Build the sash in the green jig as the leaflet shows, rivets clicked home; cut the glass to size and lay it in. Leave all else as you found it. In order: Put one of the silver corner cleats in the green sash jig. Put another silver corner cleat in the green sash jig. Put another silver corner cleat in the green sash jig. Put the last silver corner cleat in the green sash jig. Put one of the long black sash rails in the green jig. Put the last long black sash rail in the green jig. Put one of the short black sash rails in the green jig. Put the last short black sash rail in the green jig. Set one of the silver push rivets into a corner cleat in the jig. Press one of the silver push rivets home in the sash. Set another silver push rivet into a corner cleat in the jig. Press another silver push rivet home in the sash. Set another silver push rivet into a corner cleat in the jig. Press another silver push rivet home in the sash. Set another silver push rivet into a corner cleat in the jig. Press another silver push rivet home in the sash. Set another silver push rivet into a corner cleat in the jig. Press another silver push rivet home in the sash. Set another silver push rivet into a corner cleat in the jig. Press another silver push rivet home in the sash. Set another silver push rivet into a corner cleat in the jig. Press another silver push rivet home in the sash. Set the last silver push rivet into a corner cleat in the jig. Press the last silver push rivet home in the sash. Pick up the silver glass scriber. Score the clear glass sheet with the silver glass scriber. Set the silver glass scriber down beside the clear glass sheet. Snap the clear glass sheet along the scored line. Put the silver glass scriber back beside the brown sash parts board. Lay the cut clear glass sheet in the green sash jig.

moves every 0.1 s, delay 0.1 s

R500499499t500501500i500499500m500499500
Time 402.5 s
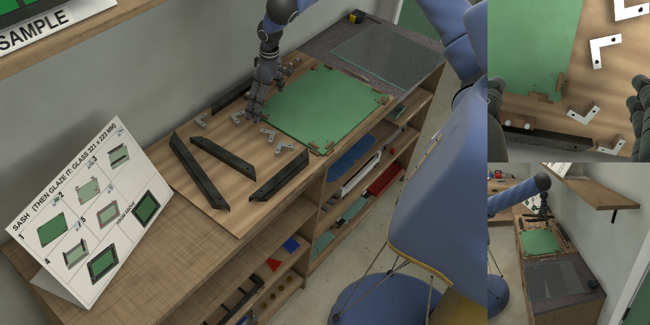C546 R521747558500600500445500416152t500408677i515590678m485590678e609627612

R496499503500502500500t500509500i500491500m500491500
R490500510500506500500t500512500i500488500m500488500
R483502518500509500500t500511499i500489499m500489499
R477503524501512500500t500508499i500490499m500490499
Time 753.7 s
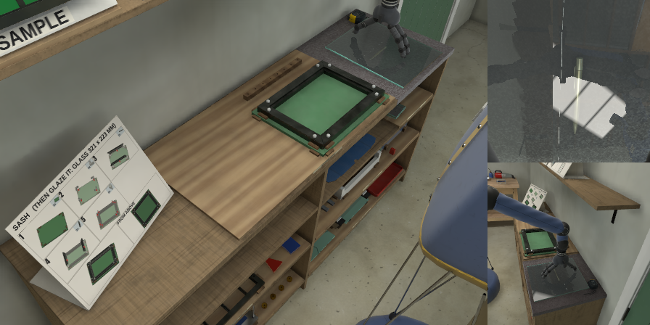C546 R642771676500600500573500431152t500381656i515619660m485618660e698634595

R501511498
R502508498
R501512498
R501515498i500499501
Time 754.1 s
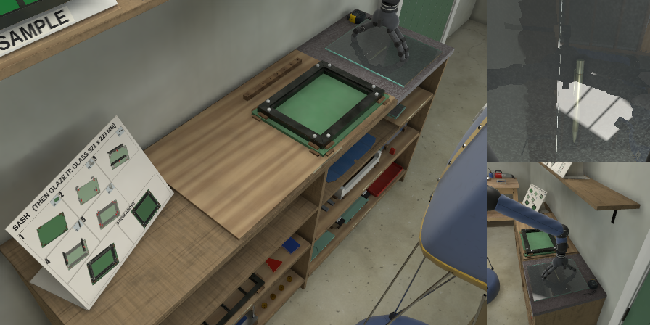C546 R642773676500600500573500432152t500379654i515619659m485618660e697635595

R501518498t500503503
R501520498t500504504i500498501
hold
R502520498t500505505
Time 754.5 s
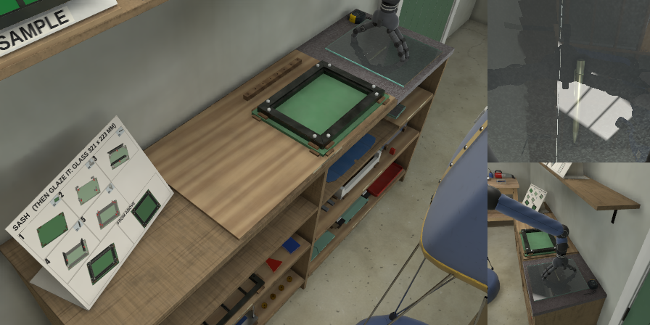C546 R642773676500600499573500432152t500379654i515620659m485619660e695636596

Rt500505506i500497502
Rt500506506
Rt500506506
R502521498t500507506m500499501
R502522498
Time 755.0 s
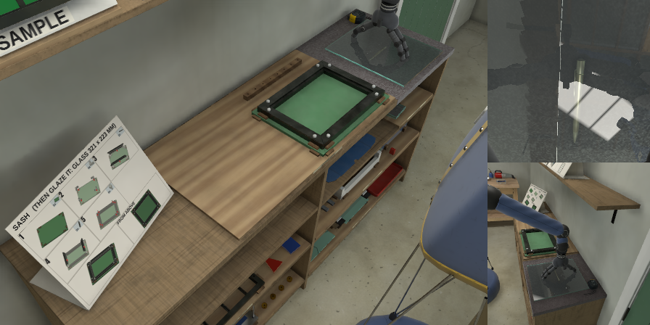C546 R642773676500600499573499432152t500379655i515620659m485619659e694636596

R499500500500500500500t500507507i500496503
Rt500507507i500495503
Rm500498501
R502502496t500504503i500495503m500497502
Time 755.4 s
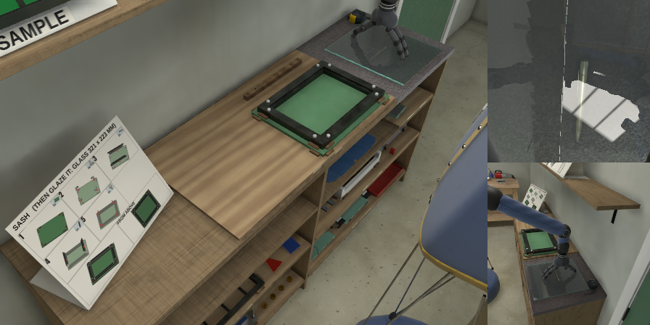C546 R642772677500600498573498432152t500383659i515620659m485620659e695636596

Rt500503502m500497502
hold
R501506497t500503501
R502509497
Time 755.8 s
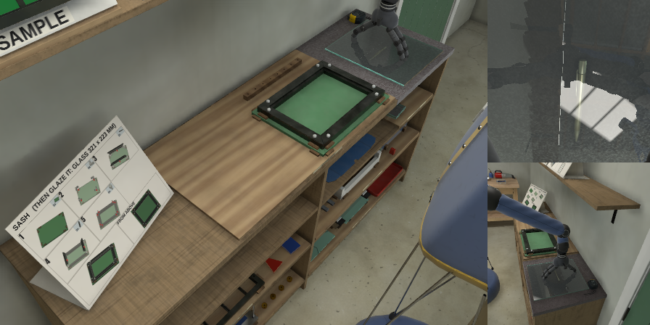C546 R642773677500600499573499432152t500381657i515618660m485619660e696636596

R502512497
R503514497501500500500
R503517496
R503520496t500506505m500498501
